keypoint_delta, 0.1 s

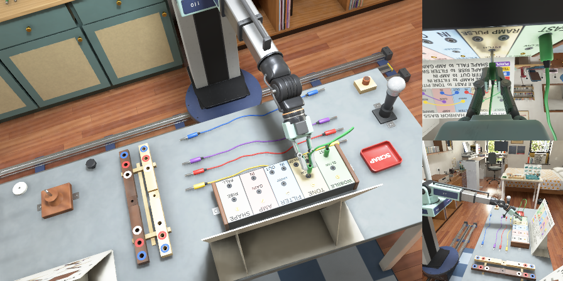R 145 998 553, 21 59 -78, 97 0 26, 13. Base. Camera 1903, -12 83 55, 99 14 0

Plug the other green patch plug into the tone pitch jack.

R501506500512499504486499497 B500500500
